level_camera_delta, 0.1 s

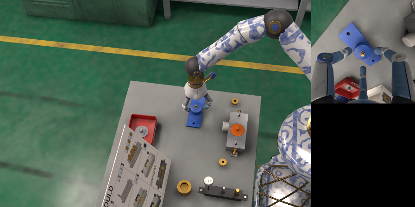R 38 1493 905, 1 100 -2, 15 -2 -99, 62, tips 0 -39 147, 34 20 147, -33 19 147. Base. Camera 1558, -7 85 52, 100 9 0

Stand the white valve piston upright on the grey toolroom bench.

R515481485492470497501t500500500i501500500m500500500 B500500500
